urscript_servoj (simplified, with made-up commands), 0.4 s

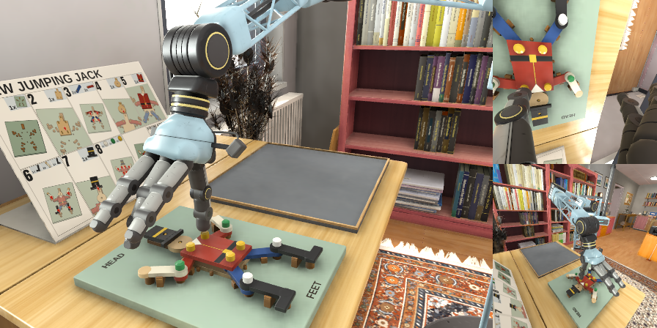R joints 41 80 68 84 -73 50 -10, 896 19 112, 24 25 -94, 64 68 34, 152, tips 0 -92 176, 30 125 157, 0 90 178, -30 124 157. Torso joints 660. Base. Camera 931 578 421, -25 -90 -35, -96 28 -1
servoj([0.7076, 1.3931, 1.1929, 1.4584, -1.2796, 0.8744, -0.1708])
rq_move(0)
set_thumb([0.000, -0.092, 0.176])
set_index([0.030, 0.125, 0.157])
set_middle([0.000, 0.090, 0.178])
set_ring([-0.030, 0.124, 0.157])
set_torso([0.660])
set_base([0.000, 0.000, 0.0000])

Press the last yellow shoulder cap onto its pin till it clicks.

servoj([0.6502, 1.4213, 1.2089, 1.3839, -1.2762, 0.8643, -0.1719])
set_thumb([0.000, -0.093, 0.176])
set_index([0.030, 0.124, 0.157])
set_base([0.000, 0.000, -0.0008])
